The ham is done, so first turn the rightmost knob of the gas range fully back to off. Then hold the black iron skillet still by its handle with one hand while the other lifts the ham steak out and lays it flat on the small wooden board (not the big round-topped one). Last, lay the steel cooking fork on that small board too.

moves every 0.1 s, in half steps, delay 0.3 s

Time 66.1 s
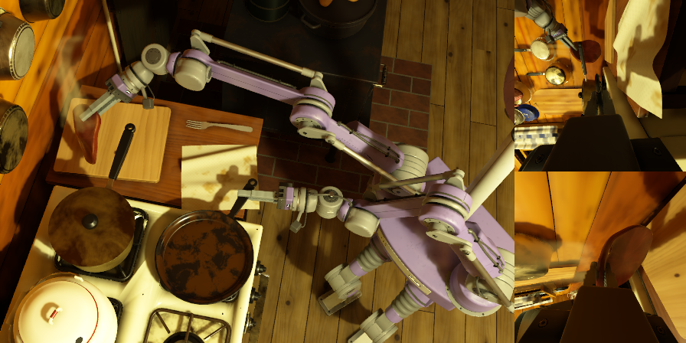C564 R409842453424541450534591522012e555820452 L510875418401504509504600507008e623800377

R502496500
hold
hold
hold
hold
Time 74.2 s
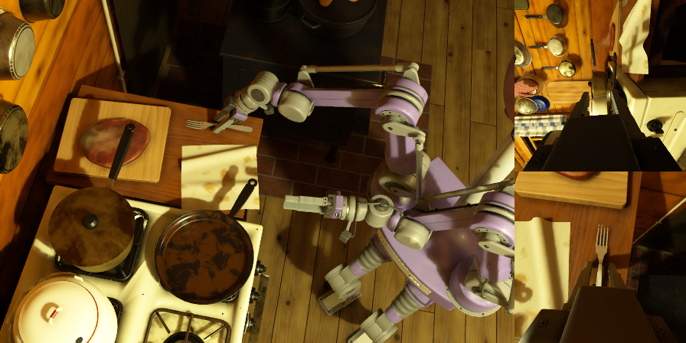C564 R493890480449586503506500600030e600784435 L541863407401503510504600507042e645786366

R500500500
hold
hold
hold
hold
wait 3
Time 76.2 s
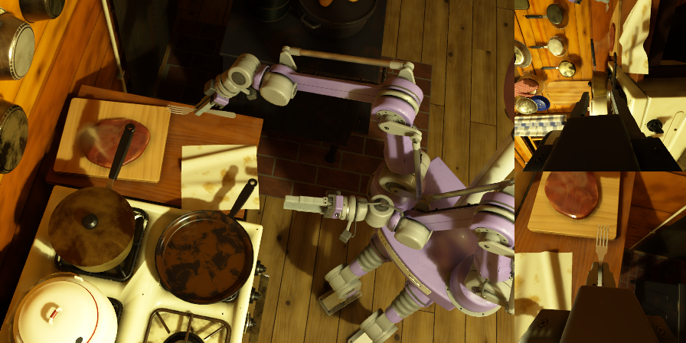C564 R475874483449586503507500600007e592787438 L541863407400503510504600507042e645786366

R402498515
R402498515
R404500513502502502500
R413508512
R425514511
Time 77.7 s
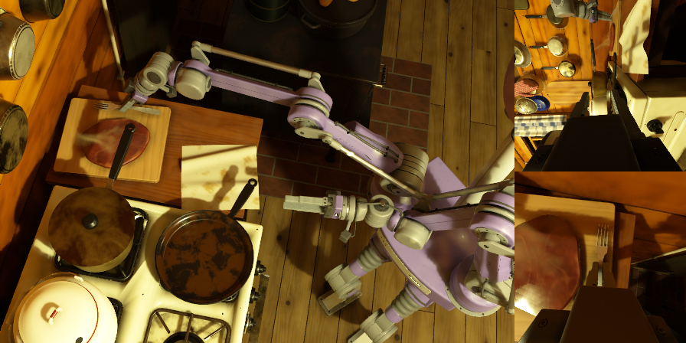C564 R424886491449586505508500600007e554823453 L541863407400503510504600507042e645786366

hold
hold
R502500502
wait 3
R500500500500500500518
hold
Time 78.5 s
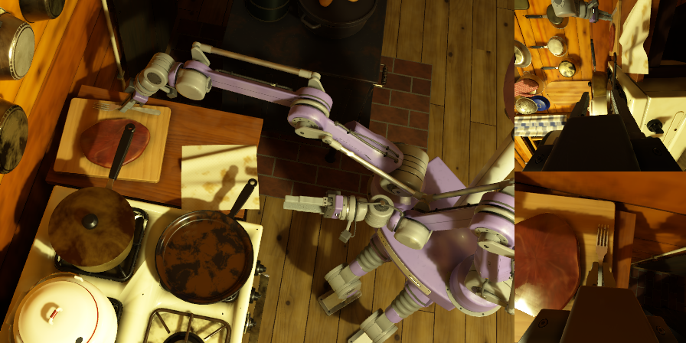C564 R425886491449586505508500600007e554822453 L541863407400503510504600507042e645786366

hold
hold
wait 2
R504488498
R508470499
R516454499
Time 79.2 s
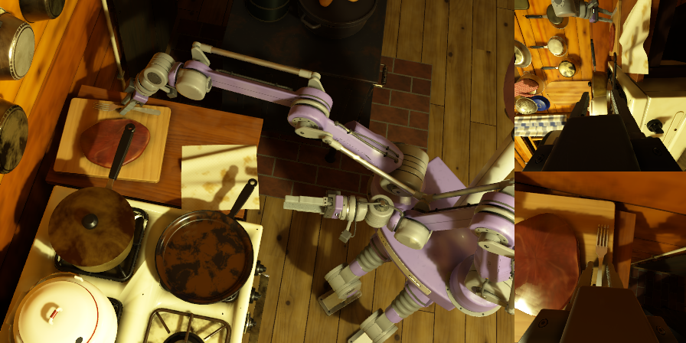C564 R425886491449586505508500600025e554822453 L541863407400503510504600507042e645786366

R524444498
R541440496498500500513
R559442493
R573442495500500500525
R581442493
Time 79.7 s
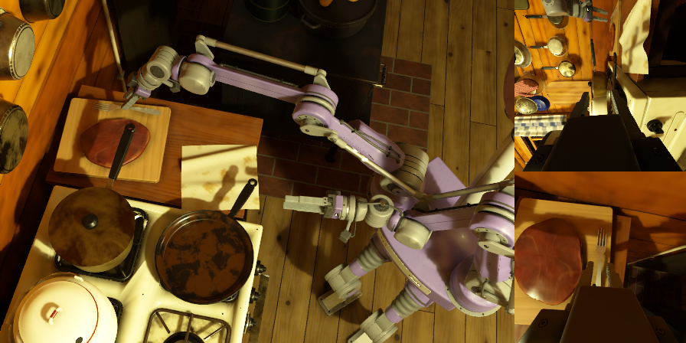C564 R429875490449586504508500600025e560813451 L541863407400503510504600507042e645786366

R575448493500500500519
R565456494
R547466496
R528480499
R512492499
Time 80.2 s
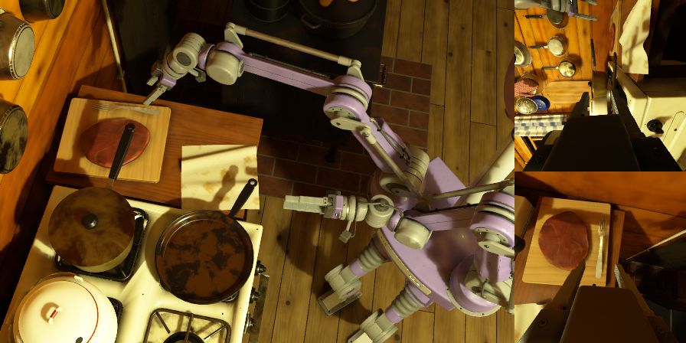C564 R449860489448586504508500600058e578796445 L541863407400503510504600507042e645786366

R504498500
R500500500500500500503
hold
hold
hold
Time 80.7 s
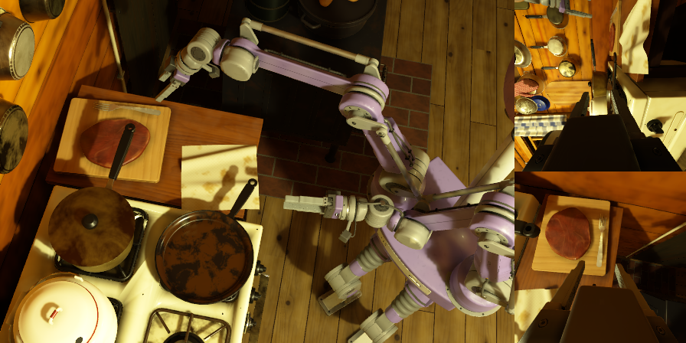C564 R455856488449586504509500600058e581793443 L541863407400503510504600507042e645786366

hold
hold
hold
hold
hold
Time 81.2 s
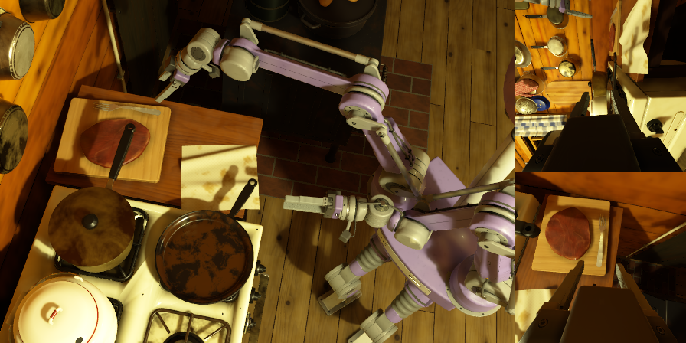C564 R454856488448586504509500600061e581793443 L541863407400503510504600507042e645786366

hold
hold
hold
hold
hold
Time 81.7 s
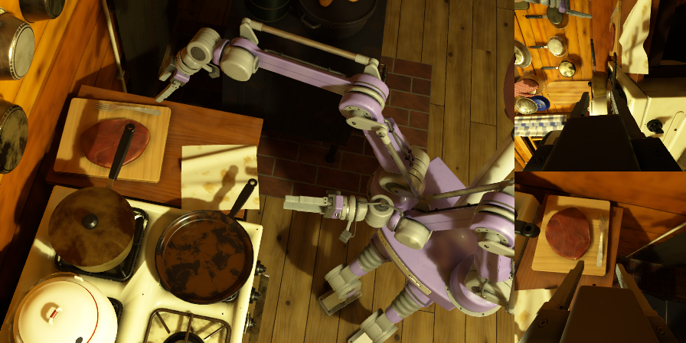C564 R454856488448586504509500600061e581793443 L541863407400503510504600507042e645786366

done
